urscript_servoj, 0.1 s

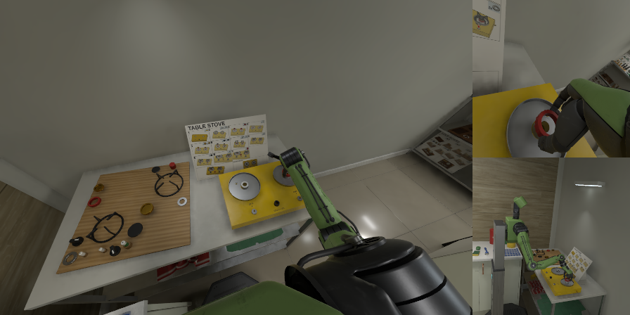R joints 10 31 98 -88 57, 498 -416 954, -1 0 -100, 55 -84 0, 30, tips 15 16 124, 15 77 125, 6 45 63, -10 44 55. Torso joints 829. Base. Head -18 48. Camera 126 -25 1583, 64 -21 -74, -31 -95 0
servoj([0.1760, 0.5350, 1.7170, -1.5347, 0.9897])
rq_move(175)
set_thumb([0.015, 0.016, 0.124])
set_index([0.015, 0.077, 0.125])
set_middle([0.006, 0.045, 0.063])
set_ring([-0.010, 0.044, 0.055])
set_torso([0.829])
set_base([0.000, 0.000, 0.0000])
set_head([-0.3151, 0.8382])

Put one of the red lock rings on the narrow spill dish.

servoj([0.1691, 0.5321, 1.7055, -1.5079, 0.9857])
rq_move(216)
set_thumb([0.016, 0.033, 0.121])
set_index([0.017, 0.059, 0.122])
set_base([0.000, 0.000, -0.0006])
